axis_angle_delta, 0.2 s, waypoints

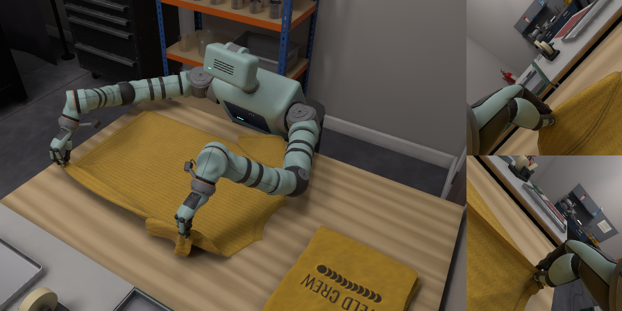R 793 -300 47, 13 1 -99, 99 11 14, 0, tips 13 31 105, 18 43 106, 3 40 105. L 792 229 92, 14 2 -99, -98 -11 -14, 0, tips 12 -32 105, 18 -43 106, 4 -41 105. Base. Camera 1263 730 923, -61 -46 -65, -60 80 1

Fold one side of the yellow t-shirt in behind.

right position: -0.7 -0.1 0.5; rotation: 0.20 -0.98 -0.01 2.0; thumb: 0.4 3.2 -1.7; index: -0.4 -2.4 -1.3; middle: 0.2 -1.1 -0.6
left position: -1.9 -0.2 1.3; rotation: 0.27 -0.96 0.02 1.6; thumb: 0.5 -3.3 -1.8; index: -0.2 2.3 -1.2; middle: 0.0 1.0 -0.6
